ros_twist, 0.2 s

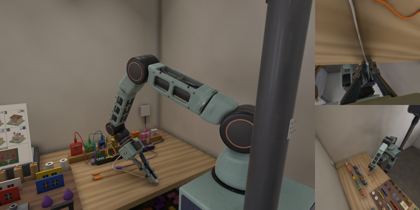R 396 44 33, -62 -31 -72, 44 -90 1, 10. Camera -193 448 518, 78 -58 -22, -59 -80 0

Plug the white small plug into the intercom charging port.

twist: {linear: {x: 0.044, y: 0.000, z: 0.169}, angular: {x: 0.05, y: -0.34, z: -0.10}}
gripper: {position: 0.000}
